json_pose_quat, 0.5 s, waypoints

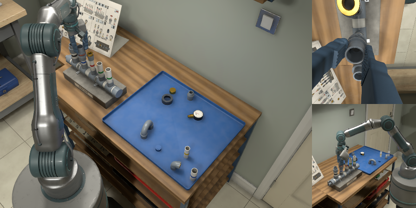R 487 412 220, 0 1 -100, -94 35 0, 31. Base. Camera -138 -607 1209, 48 40 -78, 65 -76 1
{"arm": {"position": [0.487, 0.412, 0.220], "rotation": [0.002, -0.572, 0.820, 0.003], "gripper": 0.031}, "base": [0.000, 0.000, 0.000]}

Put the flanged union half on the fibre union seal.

{"arm": {"position": [0.487, 0.413, 0.223], "rotation": [-0.001, -0.572, 0.820, 0.003], "gripper": 0.000}}
